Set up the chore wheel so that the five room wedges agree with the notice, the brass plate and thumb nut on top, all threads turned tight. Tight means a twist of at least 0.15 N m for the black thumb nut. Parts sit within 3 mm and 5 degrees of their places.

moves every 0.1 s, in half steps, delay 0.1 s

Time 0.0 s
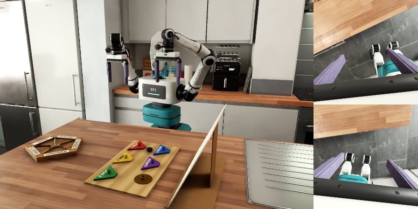C515 R436565625500600500417500556128e434521697 L513560595500600500417500556128e575526621

hold
R500496500 L500496500
R500484500e500484500 L500484500e500484500
R500470500e500466500 L500468500e500468500
R500456500e500458500 L500456500e500458500
R500448500e502460497 L500448500e495456502
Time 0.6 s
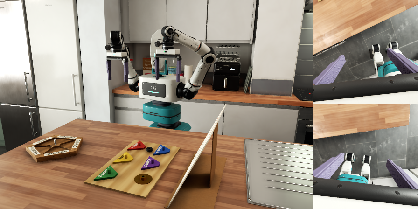C515 R436560625500600500417500556128e434518697 L513555595500600500417500556128e575522621

R500452500e502460497 L500452500e496456502
R500458500e501460498 L500458500e499458502
R500460500e500460500 L500460500e500460500
R500462500e500460500 L500462500e501460498
R500462500e499460502 L500462500e501460498
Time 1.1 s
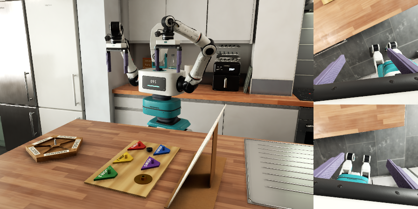C515 R436547625500600500417500556128e435507696 L513542595500600500417500556128e574510622

R500460500e499460502 L500460500e500460500
R500460500e500460500 L500460500e500460500
R500466500e499458502 L500468500e503462499
R500480500e497464505 L500480500e508470498
hold
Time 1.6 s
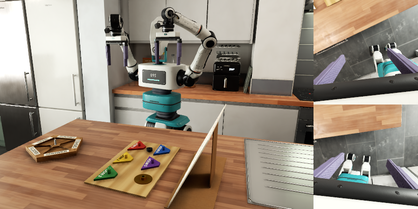C515 R436537625500600500417500556128e435496696 L513533595500600500417500556128e574500621

hold
hold
hold
hold
B500500502
B502500507
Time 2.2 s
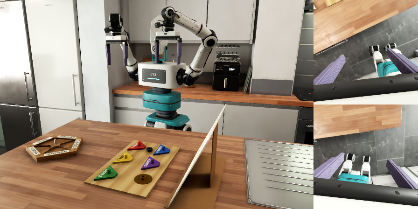C515 R436537625500600500417500556128e434494697 L513532595500600500417500556128e575498621

B505500514
B508500523
B511500532
R501500498 L503500499 B513501539
B515501546
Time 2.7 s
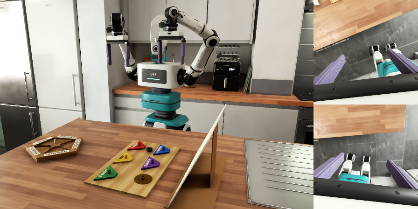C515 R440537618500600500414500550128e433494689 L518532593500600500414500550128e579498623

B517501553
R503500499 B520501559
R501500498 B522501565
B523501570
B524502574
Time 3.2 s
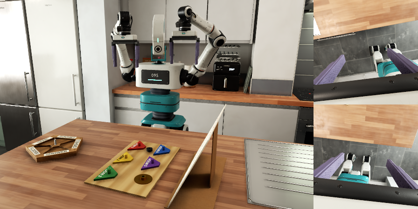C515 R455537596500600500405500531128e434494664 L537532588500600500405500531128e590498630

L502500501 B525502577
B526502579
B527502581
B527502582
B527502582
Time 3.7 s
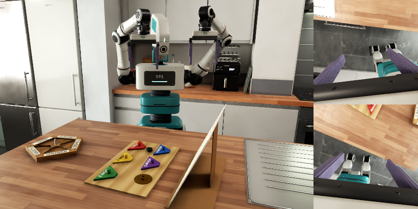C515 R484537571500600500400500502128e444494630 L564532588500600500400500502128e603498644

R502500501 B526502581
B526502579
B525502576
B524501573
B523501569
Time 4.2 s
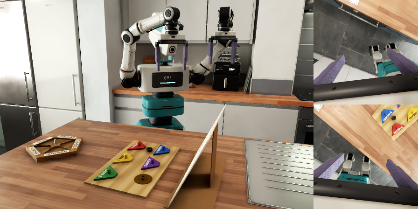C515 R519537556500600500404500472128e463494600 L591532596500600500404500472128e611498661

B521501564
B519501558
B517501552
B515501546
B513501538
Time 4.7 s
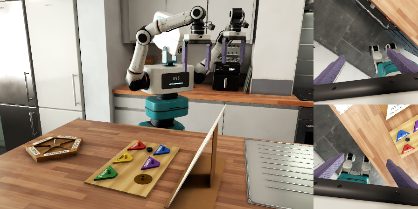C515 R549537552500600500413500450128e484494582 L609532608500600500413500450128e614498675

B510500530
R498498499 L498500499 B507500523
R496498500 B505500515
L498500499
hold
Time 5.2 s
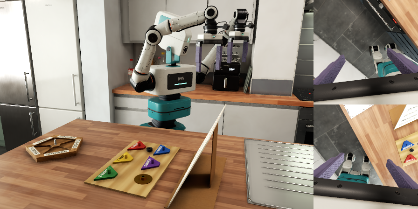C515 R562537553500600500419500441128e495494575 L617532615500600500419500441128e614498682

hold
hold
hold
hold
hold
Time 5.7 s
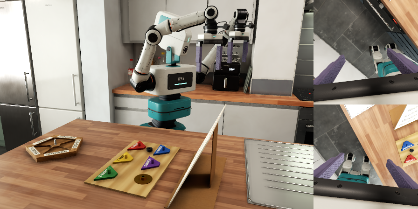C515 R562537553500600500419500441128e494494575 L617533614500600500419500441128e614498682

R485514487500502500460e479502484
R468530471500506500460e458504465
R447548452500512500460e434516438
R432562438500516500460e418532417
R425570430500520500460e414538424
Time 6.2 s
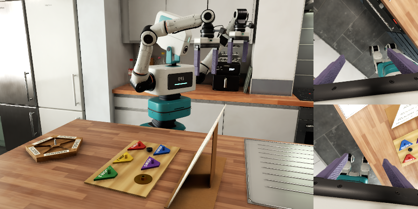C515 R556543547500600500416500445094e486495567 L617532614500600500419500441128e614498682

R423574429500524500460e418542438
R424574432500528500473e424544448
R424574432500532500500e428550452
R424576432500536500500e431552459
R426578433500540500500e435560461
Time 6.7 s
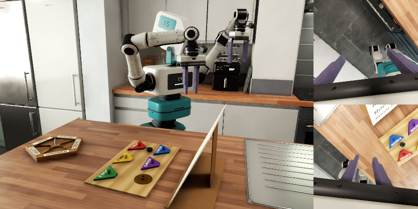C515 R535563528501600500406500467040e464507550 L617532614500600500419500441128e614498682

R426578433499544502500e441558467
R427580434501550503500e445562471
R431582436500556500500e449572473
R432586438500560500500e453572478
R438588444499564502500e459566484
